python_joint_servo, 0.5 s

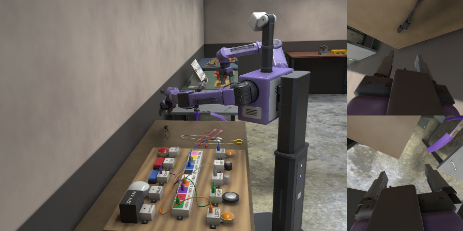R joints 144 48 45 107 -27 -110 10, 459 -274 280, -6 -15 -99, 93 -37 0, 94. L joints 82 23 89 65 -98 -54 -138, 736 81 118, 60 -24 -76, 38 92 0, 54. Torso joints 743. Base. Camera -719 1663 749, 63 -72 -29, -76 -65 -4
right.servo_j([2.521, 0.844, 0.787, 1.868, -0.466, -1.922, 0.178])
right.gripper.move(0.094)
left.servo_j([1.434, 0.401, 1.549, 1.129, -1.717, -0.937, -2.408])
left.gripper.move(0.054)
torso.move(0.743)
base.move(0.000, 0.000, 0.000)

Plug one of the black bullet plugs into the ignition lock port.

right.servo_j([2.520, 0.845, 0.787, 1.871, -0.469, -1.919, 0.179])
left.servo_j([1.239, 0.207, 1.506, 0.844, -2.173, -0.501, -2.308])
left.gripper.move(0.032)
torso.move(0.745)
